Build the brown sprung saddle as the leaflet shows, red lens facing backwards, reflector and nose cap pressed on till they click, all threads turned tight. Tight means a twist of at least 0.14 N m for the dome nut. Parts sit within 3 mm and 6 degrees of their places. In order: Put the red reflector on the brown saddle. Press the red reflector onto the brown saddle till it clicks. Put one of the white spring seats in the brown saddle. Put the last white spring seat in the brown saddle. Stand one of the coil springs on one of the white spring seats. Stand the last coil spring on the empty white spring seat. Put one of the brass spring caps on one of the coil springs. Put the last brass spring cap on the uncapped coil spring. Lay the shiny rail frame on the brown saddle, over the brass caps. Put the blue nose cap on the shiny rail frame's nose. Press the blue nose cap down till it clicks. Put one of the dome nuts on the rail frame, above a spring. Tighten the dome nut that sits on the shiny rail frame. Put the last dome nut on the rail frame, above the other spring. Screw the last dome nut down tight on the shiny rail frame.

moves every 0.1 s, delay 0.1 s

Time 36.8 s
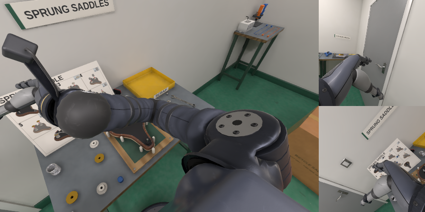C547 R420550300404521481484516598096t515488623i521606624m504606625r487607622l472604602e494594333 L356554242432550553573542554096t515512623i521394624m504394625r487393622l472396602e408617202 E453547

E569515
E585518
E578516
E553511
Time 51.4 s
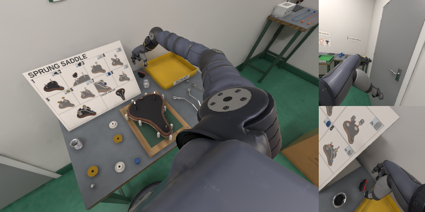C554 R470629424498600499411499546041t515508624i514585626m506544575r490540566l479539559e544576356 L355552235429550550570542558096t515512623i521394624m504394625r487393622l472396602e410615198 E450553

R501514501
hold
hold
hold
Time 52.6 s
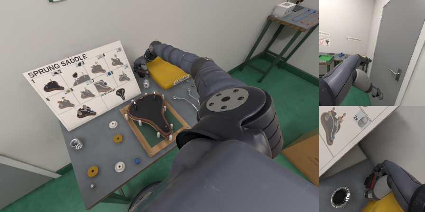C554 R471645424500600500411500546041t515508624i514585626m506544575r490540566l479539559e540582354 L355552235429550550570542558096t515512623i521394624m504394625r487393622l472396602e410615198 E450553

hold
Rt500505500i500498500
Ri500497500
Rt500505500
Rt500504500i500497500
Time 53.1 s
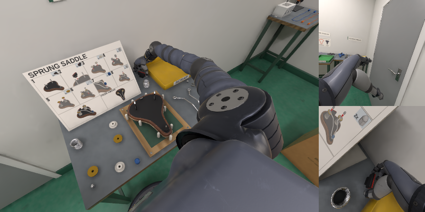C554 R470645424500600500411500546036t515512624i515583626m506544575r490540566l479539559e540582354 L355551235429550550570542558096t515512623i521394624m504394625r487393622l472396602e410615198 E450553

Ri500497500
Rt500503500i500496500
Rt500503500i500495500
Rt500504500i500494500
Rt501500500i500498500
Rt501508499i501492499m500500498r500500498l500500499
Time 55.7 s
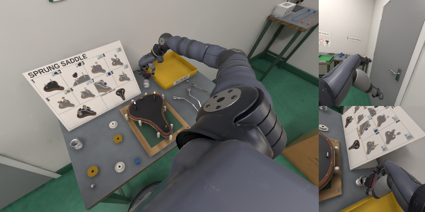C554 R482629401501600502400501503028t515518625i514577626m506545563r490542556l478542551e565570351 L355552235429550550570542558096t515512623i521394624m504394625r487393622l472396602e410615198 E450553

R502491468499483500500
R500491468500482500500
R498491468500482500500
R494490467499483500500
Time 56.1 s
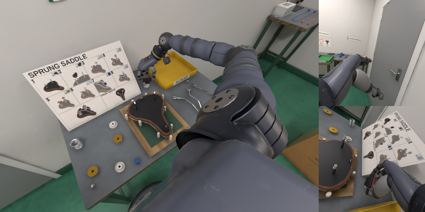C554 R483625387500600502403501476028t515518625i514577626m506545563r490542556l478542551e569567350 L355552235429550550570542558096t515512623i521394624m504394625r487393622l472396602e410615198 E450553

R491490467499483500500
R488492467500483500500
R487495468500484500500e493502503
R490503474500488500500
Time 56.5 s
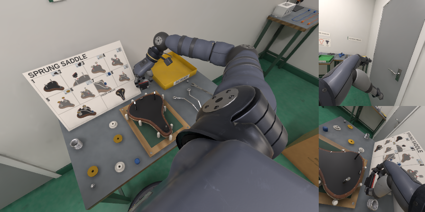C554 R478622373500600502412501453028t515518625i514577626m506545563r490542556l478542551e567568351 L355552235429550550570542558096t515512623i521394624m504394625r487393622l472396602e410615198 E450553

R494511482500493500500
R498517488499496500500
R500517493
R500511497
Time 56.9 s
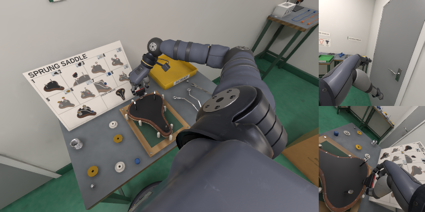C554 R476627366500600501417501444028t515518625i514577626m506545563r490542556l478542551e566570351 L355552235429550550570542558096t515512623i521394624m504394625r487393622l472396602e410615198 E450553

hold
hold
hold
R501500500
R501502499
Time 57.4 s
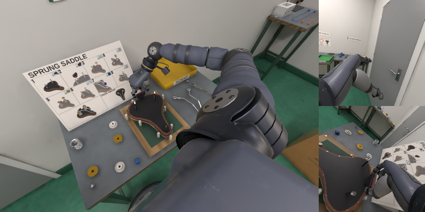C554 R476629365500600501417500444028t515518625i514577626m506545563r490542556l478542551e566571350 L355551235429550550570542558096t515512623i521394624m504394625r487393622l472396602e410615198 E450553

R501503499
hold
R500502500
R500502499
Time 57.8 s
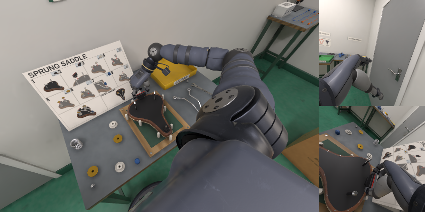C554 R477629365500600501417500444028t515518625i514577626m506545563r490542556l478542551e566571350 L355552235429550550570542558096t515512623i521394624m504394625r487393622l472396602e410615198 E450553

R500502500
R500501501
hold
R500501499
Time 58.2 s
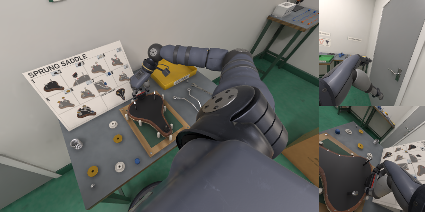C554 R476630365500600501417500444028t515518625i514577626m506545563r490542556l478542551e566571350 L355552235429550550570542558096t515512623i521394624m504394625r487393622l472396602e410615198 E450553

hold
R500501499
R500502500
R500503500
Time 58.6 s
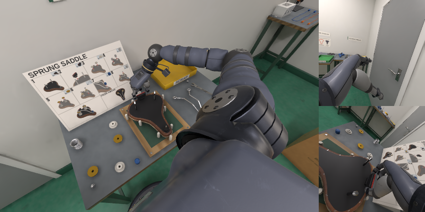C554 R476631365500600501417500444028t515518625i514577626m506545563r490542556l478542551e566571350 L355551235429550550570542558096t515512623i521394624m504394625r487393622l472396602e410615198 E450553

R500503500
R500502500
R501502500500501500500
hold
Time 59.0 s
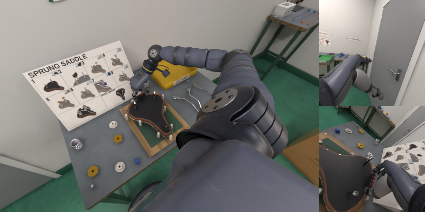C553 R476632365499600501417500444028t514518624i514577625m506545563r490542556l478542551e566572350 L355551235429550550570542558096t515512623i521394624m504394625r487393622l472396602e410615199 E450553

R501502500500500500500
hold
hold
R500500500
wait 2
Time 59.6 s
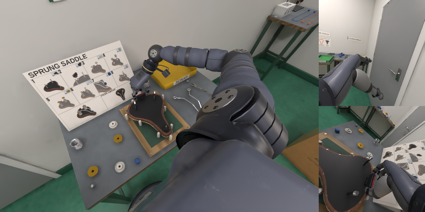C554 R476631365499600501417500444028t514518624i514577625m506545563r490542556l478542551e566572350 L355552235429550550570542558096t515512623i521394624m504394625r487393622l472396602e410615198 E450553

hold
R500500500
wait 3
Rt501515497i502485497r500501499
Rt500504500i500496500r500501500
Rt500499500i500501500r500499500
Rt500498500i500502500r500499500
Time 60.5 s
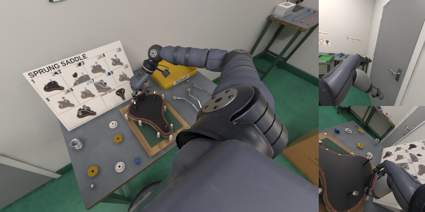C554 R476631365499600501417500444029t514517625i514578626m506545563r490543556l478542551e566572350 L355551235429550550570542558096t515512623i521394624m504394625r487393622l472396602e410615198 E450553

Rt500497500i500503500
Rt500495500i500504500m500500501r500500501
Rt500494500i500505500m500499505r500498503l500500503
Rt501496500i501503500m500498507r500499506l501498505
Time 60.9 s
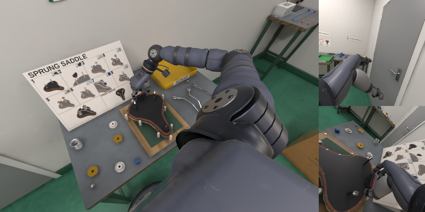C554 R476631365499600501417500444037t514512625i514583626m506544564r490541558l478542552e566572350 L355551235429550550570542558096t515512623i521394624m504394625r487393622l472396602e410615198 E450553

Ri501501500m500498508l501498506
Rm500500506r500500503
R500497500m500501504r500500502l500500502
R500488499r500500502l500500502
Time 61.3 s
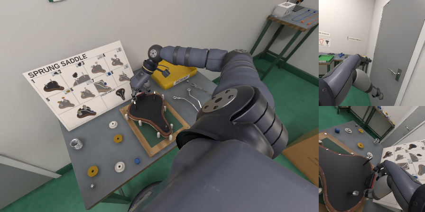C554 R476631365499600501417500444039t515510625i515584626m506543573r490540563l479540558e566572350 L355551235429550550570542558096t515512623i521394624m504394625r487393622l472396602e410615198 E450553

R503481501r500500502
R510484506m500500501r500500502
R517491511r500500502l500499501
R517499511
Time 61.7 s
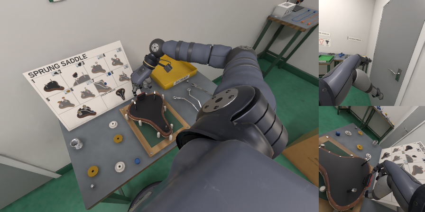C553 R480625368499600502417500444039t515510625i515584626m506544574r490540565l479540559e569568350 L355552235429550550570542558096t515512623i521394624m504394625r487393622l472396602e410615199 E450553

R512504509
R506507505
R502507501i500499500
R501510500
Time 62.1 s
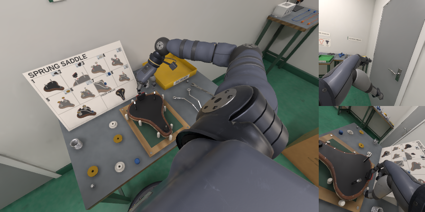C553 R483626370498600501417499444040t515510625i515586625m506544574r490540566l478539560e571567350 L355552236429550550570542558096t515512623i521394624m504394625r487393622l472396602e410615199 E450553

R501512501i500496500
R501513502
R501515502i500494500
R502515501
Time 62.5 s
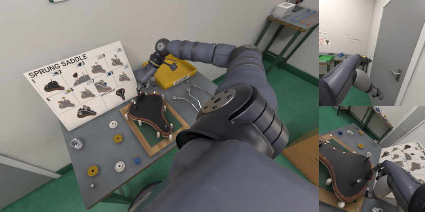C553 R483627370496600500417497444040t515510625i515587625m506544574r490540566l478539560e570567350 L355552236429550550570542558096t515512623i521394624m504394625r487393622l472396602e410615199 E450553

R502516501i500493501
Ri501493501
Ri501492501
hold
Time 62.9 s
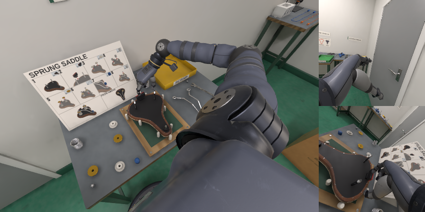C553 R482627370495600500417496444040t515510625i515585625m506544574r490540566l478539560e570567350 L355552236429550550570542558096t515512623i521394624m504394625r487393622l472396602e410615199 E450553

Ri501492501
Ri501491501
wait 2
R503520502i501491501
R503523502
R503525502
R503527503
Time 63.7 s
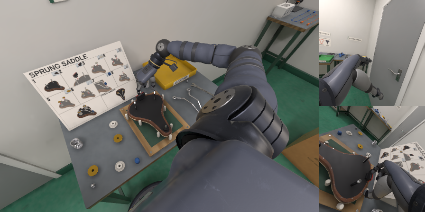C553 R482627371494600500417495444039t515510625i515584625m506544574r490540566l478539560e570568351 L355551236429549550570542558096t515512623i521394624m504394625r487393622l472396602e410615200 E450553

R504528503i501491501
hold
hold
R504529503
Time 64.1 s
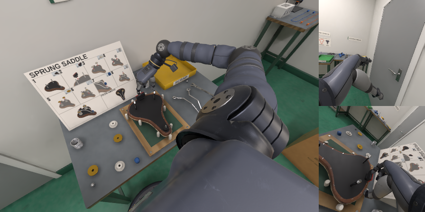C553 R482627371492600499417493444038t515510625i515583625m506544574r490540566l478539560e570568351 L355552236429549550570542558096t515512623i521394624m504394625r487393622l472396602e410615200 E450553

R504530503
R504531503
R504532503i500492501
hold
hold
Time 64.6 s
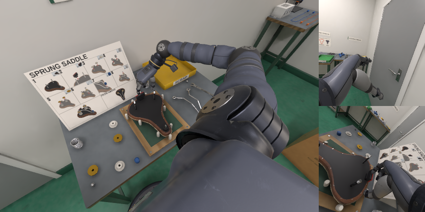C553 R481627371492600499417492444038t515510625i515583625m506544574r490540566l478539560e570568351 L355551236429549550570542558096t515512623i521394624m504394625r487393622l472396602e409615201 E450553

R504532503
hold
hold
hold
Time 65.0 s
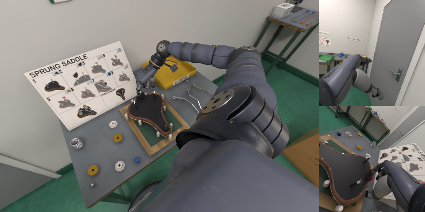C553 R481627371491600498418492444039t515510625i514585625m506544574r490540566l478539560e570568351 L355551236429549550570542558096t515512623i521394624m504394625r487393622l472396602e409615201 E450553

Ri501490501
R504530504
R504523503i502489501
R504514503
R503505503i502487500
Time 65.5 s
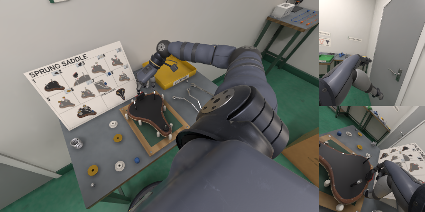C553 R482627370493600499417494444039t515510625i515584626m506544574r490540566l478539560e570568350 L355551236429550550570542558096t515512623i521394624m504394625r487393622l472396602e410615200 E450553

R503499502
R503496502
R502496501i500495499
R502497500i499506500
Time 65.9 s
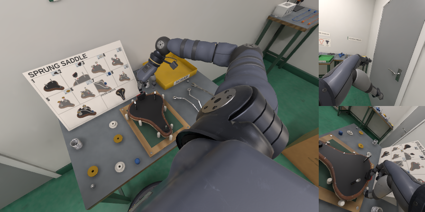C554 R484625370499600501417499444033t515510625i516573626m506544574r490540566l478539560e571566349 L355551235429550550570542558096t515512623i521394624m504394625r487393622l472396602e410614199 E450553

R502500501i499509500
R501502501i499508500
R500504500
R501506500i500502500
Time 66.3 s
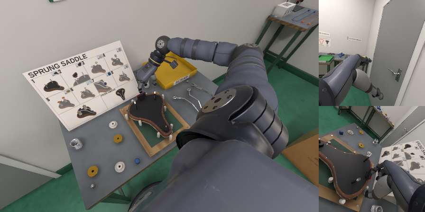C554 R484625370499600501417500444038t515510625i515582626m506544574r490540566l478539560e571566349 L355551235429550550570542558096t515512623i521394624m504394625r487393622l472396602e410614199 E450553

R502508501i500501500
R502510501
R503514501
R503517502
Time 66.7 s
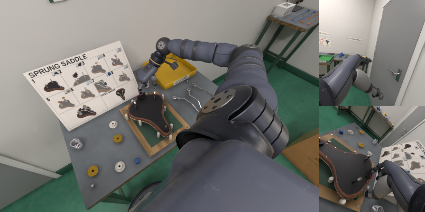C553 R484626371497600501417498444039t515510625i515585625m506544574r490540566l478539560e571567350 L355551236429550550570542558096t515512623i521394624m504394625r487393622l472396602e410615199 E450553

R504520503
R504523503
R504525503i500497501
hold
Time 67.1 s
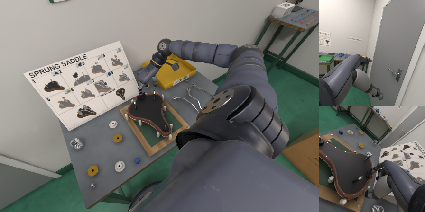C553 R484627372494600500417495444040t515510625i515586624m506544574r490540566l478539560e571567350 L355551236429549550570542558096t515512623i521394624m504394625r487393622l472396602e409615200 E450553

R503525502i501495501
hold
Ri501494502
R503524502
Ri501493502
